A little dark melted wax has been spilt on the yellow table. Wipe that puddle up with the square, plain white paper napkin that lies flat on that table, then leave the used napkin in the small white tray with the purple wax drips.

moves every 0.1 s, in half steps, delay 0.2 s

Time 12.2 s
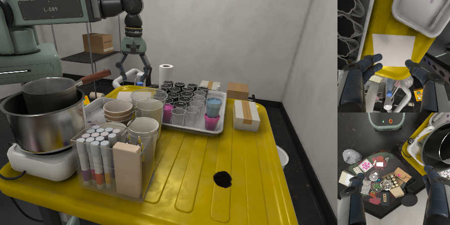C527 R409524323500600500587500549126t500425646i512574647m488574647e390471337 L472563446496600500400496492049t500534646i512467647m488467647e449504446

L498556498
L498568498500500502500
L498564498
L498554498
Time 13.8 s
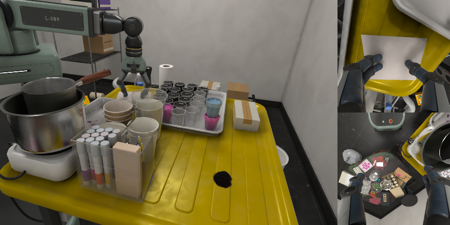C527 R409524323500600500587500549126t500425646i512574647m488574647e390471337 L472580446497600500400497493046t500532646i512469646m488469647e449517446

L498504498t500494500i500505500m500505500
Lt500494499i500504500m500505500
Lt500494499i500504500m500504500
Lt500495500i500504500m500504500
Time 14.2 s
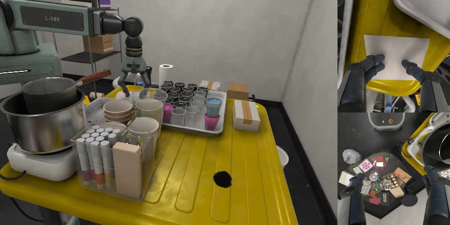C527 R409524323500600500587500549126t500425646i512574647m488574647e390471337 L472580446497600500400497492034t500525646i512473646m488473646e449517446

Lt500496500i500504500m500504500
Lt500496501i500504501m500504501
Lt500496500i500504501m500504501
Lt500495500m500504501
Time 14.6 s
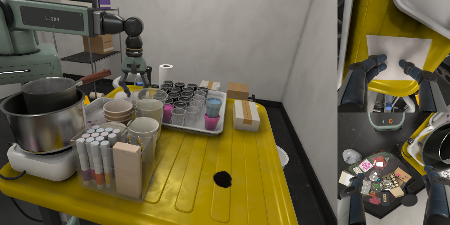C527 R409524323500600500587500549126t500425646i512574647m488574647e390471337 L472580446496600500400496492024t500519645i512478646m488478646e449517446

Lt500495500i500504500m500504500
Lt500495500i500505500m500505500
Lt500495500m500504500
Lt500495500i500504501m500504501
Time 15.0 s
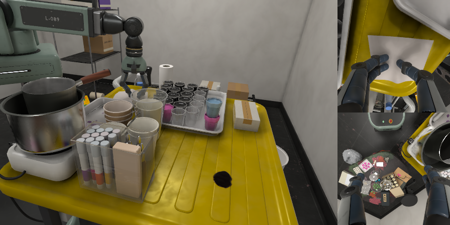C527 R409524323500600500587500549126t500425646i512574647m488574647e390471337 L472580446496600500400496492014t500513646i512482646m488482646e449517446

Lt500495500i500504501m500504501
Lt500495500i500504501m500504501
Lt500495500i500504500m500505500
Lt500495500i500505500m500505500
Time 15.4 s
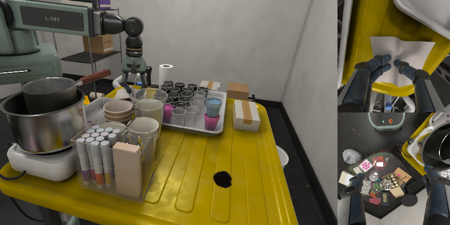C527 R409524323500600500587500549126t500425646i512574647m488574647e390471337 L472580446496600500400496492002t500507646i512488646m488489646e449517446

Lt500496500i500504500m500504500
Li500504501m500504501
Li500504500m500504500
Li500505500m500505500
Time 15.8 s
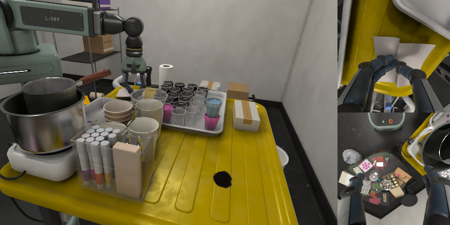C527 R409524323500600500587500549126t500425646i512574647m488574647e390471337 L472580446496600500400496492000t500503646i512492646m488493646e449517446

Li500505500m500506500
Li500506500
Lt500490495i500506497m500506497
Lt500480488i500514492m500514492
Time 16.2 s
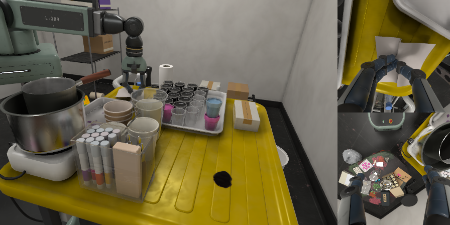C527 R409524323500600500587500549126t500425646i512574647m488574647e390471337 L472580446496600500400496492000t500504647i512496647m488496647e449517446

Lt500471481i500520488m500521488
Li500520488
hold
Li500519489m500519489
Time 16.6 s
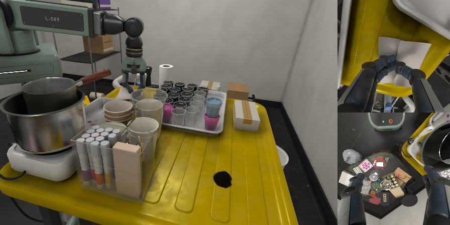C527 R409524323500600500587500549126t500425646i512574647m488574647e390471337 L472580446496600500400496492000t500500645i512498646m488499646e449517446

hold
hold
L500496500
L500480500
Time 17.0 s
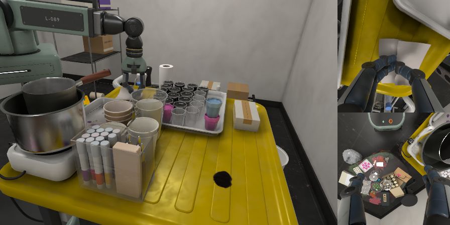C527 R409524323500600500587500549126t500425646i512574647m488574647e390471337 L472580446496600500400496492000t500500645i512498646m488499646e449517446

L500460500
L500436500
L498428498
L498434498
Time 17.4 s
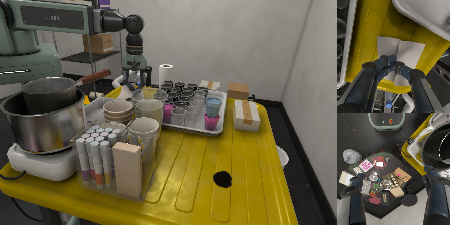C527 R409524323500600500587500549126t500425646i512574647m488574647e390471337 L472577446496600500400496492000t500499644i512498646m488499646e449515446

L498450498
hold
L500486500
hold
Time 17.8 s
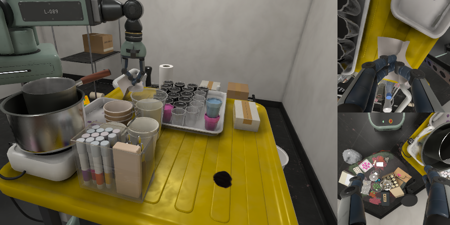C527 R409524323500600500587500549126t500425646i512574647m488574647e390471337 L472566446496600500400496492000t500499644i512498646m488499646e449507446

Lt500477484
hold
hold
hold
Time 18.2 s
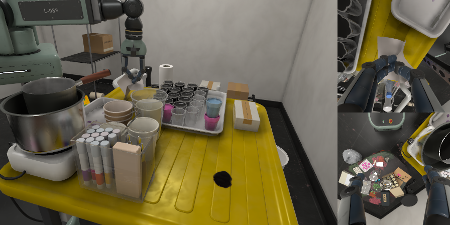C527 R409524323500600500587500549126t500425646i512574647m488574647e390471337 L472566446496600500400496492000t500499644i512498646m488499646e449506446

hold
hold
hold
hold
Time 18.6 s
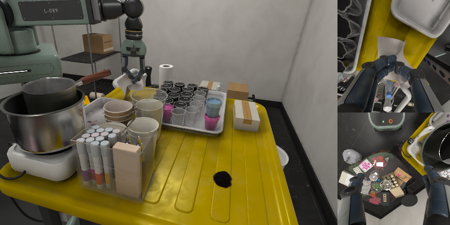C527 R409524323500600500587500549126t500425646i512574647m488574647e390471337 L472566446496600500400496492000t500499644i512498646m488499646e449506446

hold
hold
hold
hold
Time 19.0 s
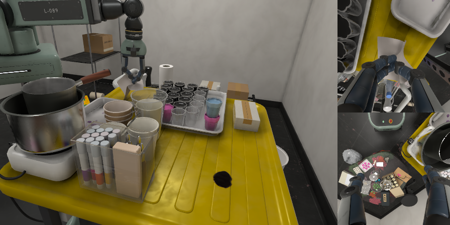C527 R409524323500600500587500549126t500425646i512574647m488574647e390471337 L472566446496600500400496492000t500499644i512498646m488499646e449506446

hold
hold
hold
hold
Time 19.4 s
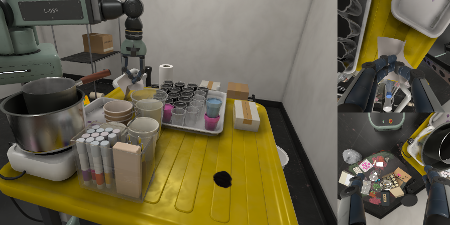C527 R409524323500600500587500549126t500425646i512574647m488574647e390471337 L472566446496600500400496492000t500499644i512498646m488499646e449506446

hold
hold
hold
hold
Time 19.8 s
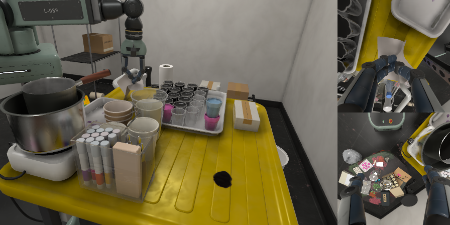C527 R409524323500600500587500549126t500425646i512574647m488574647e390471337 L472566446496600500400496492000t500499644i512498646m488499646e449506446

hold
hold
hold
hold
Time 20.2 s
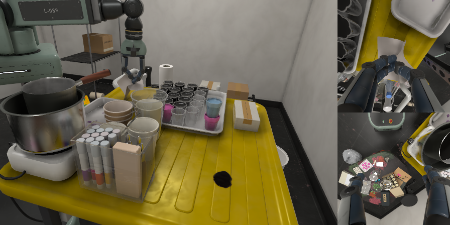C527 R409524323500600500587500549126t500425646i512574647m488574647e390471337 L472566446496600500400496492000t500499644i512498646m488499646e449506446

hold
hold
hold
hold
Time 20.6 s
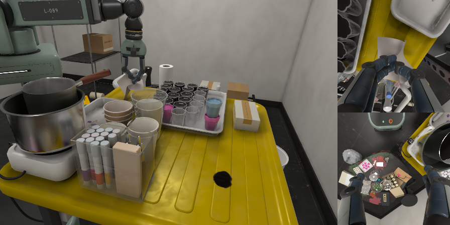C527 R409524323500600500587500549126t500425646i512574647m488574647e390471337 L472566446496600500400496492000t500499644i512498646m488499646e449506446

hold
hold
hold
hold
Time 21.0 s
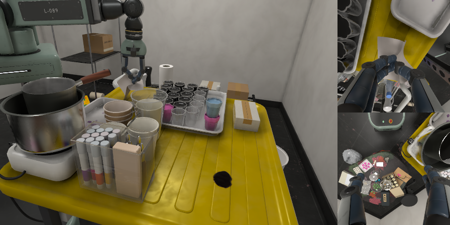C527 R409524323500600500587500549126t500425646i512574647m488574647e390471337 L472566446496600500400496492000t500499644i512498646m488499646e449506446

hold
hold
hold
hold
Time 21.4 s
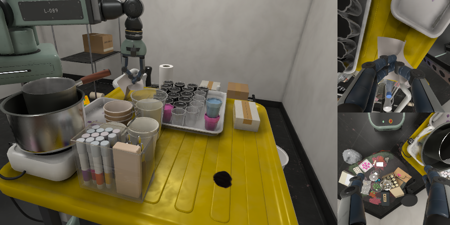C527 R409524323500600500587500549126t500425646i512574647m488574647e390471337 L472566446496600500400496492000t500499644i512498646m488499646e449506446

hold
hold
hold
hold
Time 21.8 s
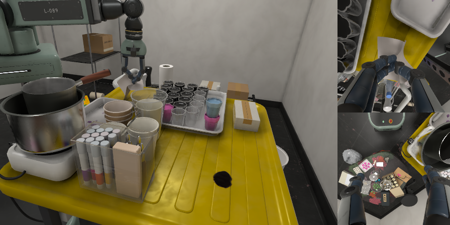C527 R409524323500600500587500549126t500425646i512574647m488574647e390471337 L472566446496600500400496492000t500499644i512498646m488499646e449506446

hold
hold
hold
hold
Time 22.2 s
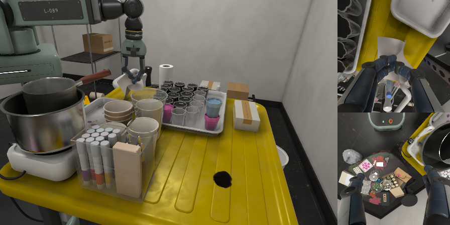C527 R409524323500600500587500549126t500425646i512574647m488574647e390471337 L472566446496600500400496492000t500499644i512498646m488499646e449506446

hold
hold
hold
hold
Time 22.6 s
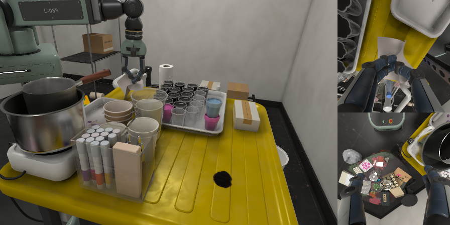C527 R409524323500600500587500549126t500425646i512574647m488574647e390471337 L472566446496600500400496492000t500499644i512498646m488499646e449506446

hold
hold
hold
hold
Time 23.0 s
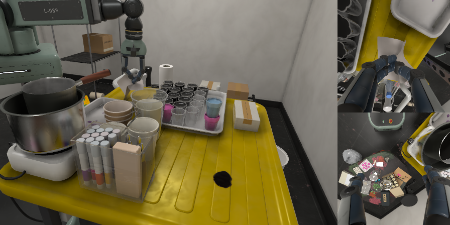C527 R409524323500600500587500549126t500425646i512574647m488574647e390471337 L472566446496600500400496492000t500499644i512498646m488499646e449506446

hold
hold
hold
hold
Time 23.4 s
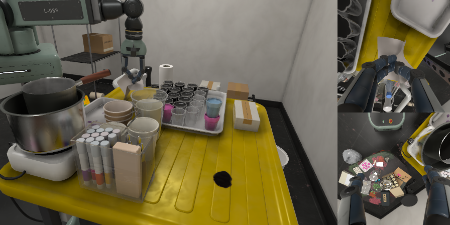C527 R409524323500600500587500549126t500425646i512574647m488574647e390471337 L472566446496600500400496492000t500499644i512498646m488499646e449506446

hold
hold
hold
hold
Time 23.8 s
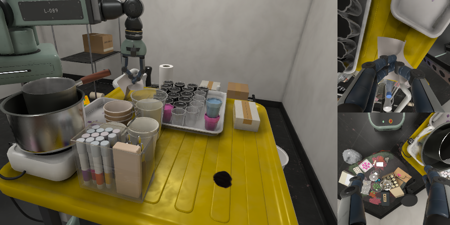C527 R409524323500600500587500549126t500425646i512574647m488574647e390471337 L472566446496600500400496492000t500499644i512498646m488499646e449506446

hold
hold
hold
hold
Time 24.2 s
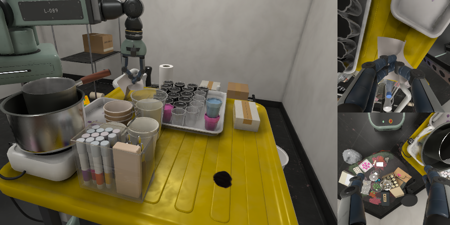C527 R409524323500600500587500549126t500425646i512574647m488574647e390471337 L472566446496600500400496492000t500499644i512498646m488499646e449506446

hold
hold
hold
hold
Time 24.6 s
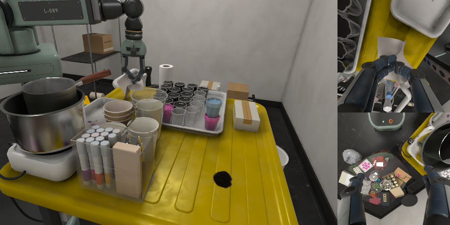C527 R409524323500600500587500549126t500425646i512574647m488574647e390471337 L472566446496600500400496492000t500499644i512498646m488499646e449506446

hold
hold
hold
hold
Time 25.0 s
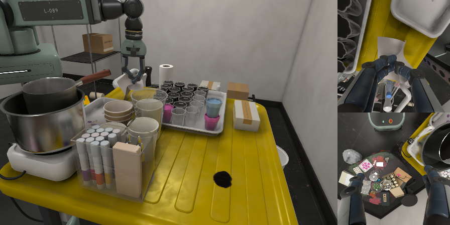C527 R409524323500600500587500549126t500425646i512574647m488574647e390471337 L472566446496600500400496492000t500499644i512498646m488499646e449506446

hold
hold
hold
hold
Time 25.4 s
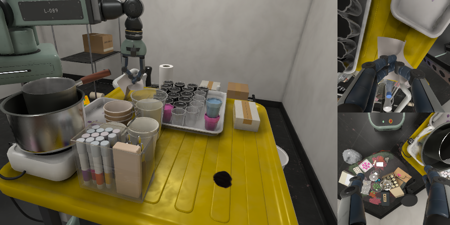C527 R409524323500600500587500549126t500425646i512574647m488574647e390471337 L472566446496600500400496492000t500499644i512498646m488499646e449506446

hold
hold
hold
hold
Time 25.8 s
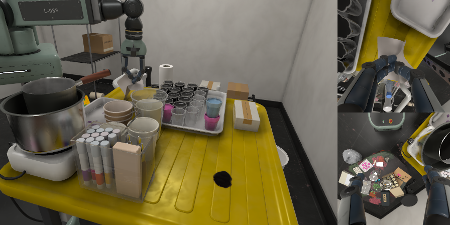C527 R409524323500600500587500549126t500425646i512574647m488574647e390471337 L472566446496600500400496492000t500499644i512498646m488499646e449506446

hold
hold
hold
hold
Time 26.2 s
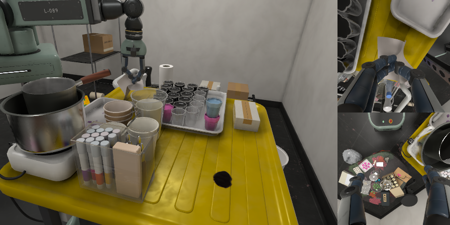C527 R409524323500600500587500549126t500425646i512574647m488574647e390471337 L472566446496600500400496492000t500499644i512498646m488499646e449506446

hold
hold
hold
hold
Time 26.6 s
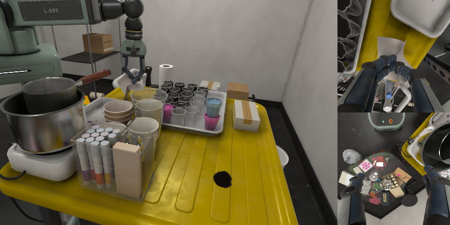C527 R409524323500600500587500549126t500425646i512574647m488574647e390471337 L472566446496600500400496492000t500499644i512498646m488499646e449506446

hold
hold
hold
hold
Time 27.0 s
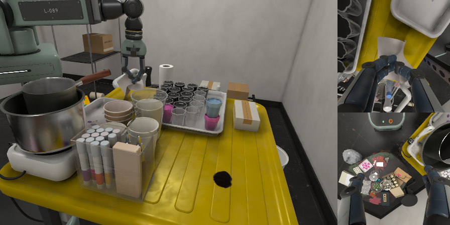C527 R409524323500600500587500549126t500425646i512574647m488574647e390471337 L472566446496600500400496492000t500499644i512498646m488499646e449506446

hold
hold
hold
hold
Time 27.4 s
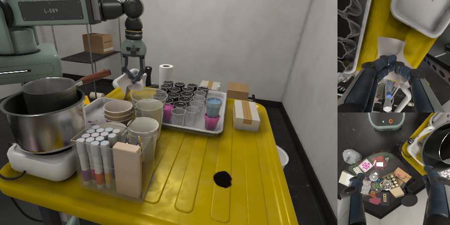C527 R409524323500600500587500549126t500425646i512574647m488574647e390471337 L472566446496600500400496492000t500499644i512498646m488499646e449506446

hold
hold
hold
hold
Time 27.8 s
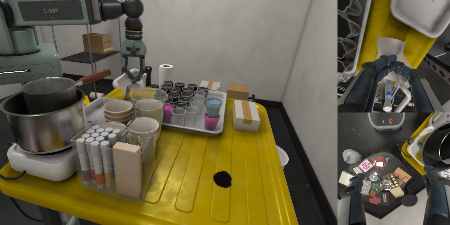C527 R409524323500600500587500549126t500425646i512574647m488574647e390471337 L472566446496600500400496492000t500499644i512498646m488499646e449506446

hold
hold
hold
hold
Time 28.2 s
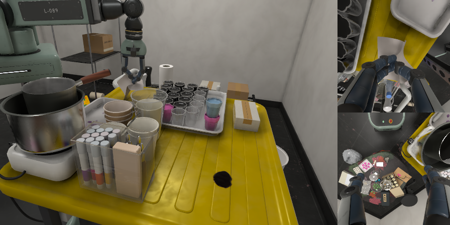C527 R409524323500600500587500549126t500425646i512574647m488574647e390471337 L472566446496600500400496492000t500499644i512498646m488499646e449506446

hold
hold
hold
hold
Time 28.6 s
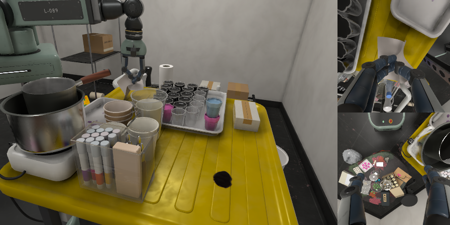C527 R409524323500600500587500549126t500425646i512574647m488574647e390471337 L472566446496600500400496492000t500499644i512498646m488499646e449506446

hold
hold
hold
hold
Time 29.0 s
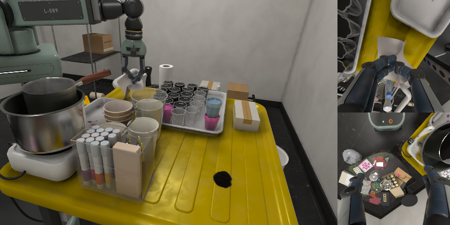C527 R409524323500600500587500549126t500425646i512574647m488574647e390471337 L472566446496600500400496492000t500499644i512498646m488499646e449506446

hold
hold
hold
hold
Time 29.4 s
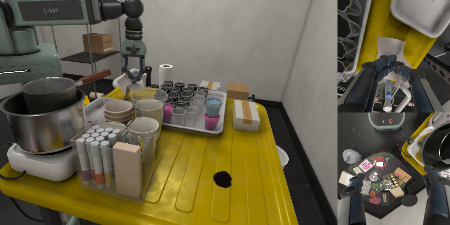C527 R409524323500600500587500549126t500425646i512574647m488574647e390471337 L472566446496600500400496492000t500499644i512498646m488499646e449506446

hold
hold
hold
hold
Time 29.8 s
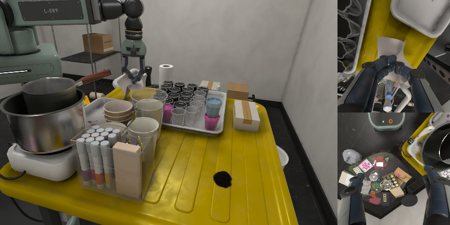C527 R409524323500600500587500549126t500425646i512574647m488574647e390471337 L472566446496600500400496492000t500499644i512498646m488499646e449506446

hold
hold
hold
hold
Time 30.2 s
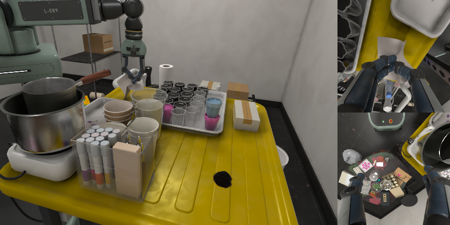C527 R409524323500600500587500549126t500425646i512574647m488574647e390471337 L472566446496600500400496492000t500499644i512498646m488499646e449506446

hold
hold
hold
hold
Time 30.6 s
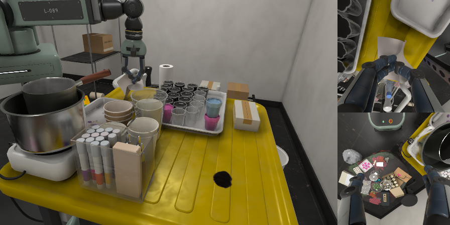C527 R409524323500600500587500549126t500425646i512574647m488574647e390471337 L472566446496600500400496492000t500499644i512498646m488499646e449506446

hold
hold
hold
hold
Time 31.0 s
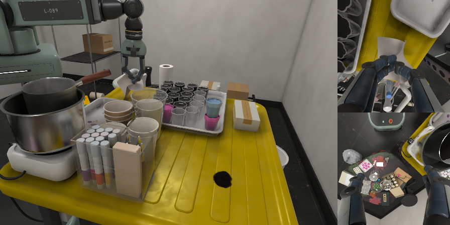C527 R409524323500600500587500549126t500425646i512574647m488574647e390471337 L472566446496600500400496492000t500499644i512498646m488499646e449506446

hold
hold
hold
hold
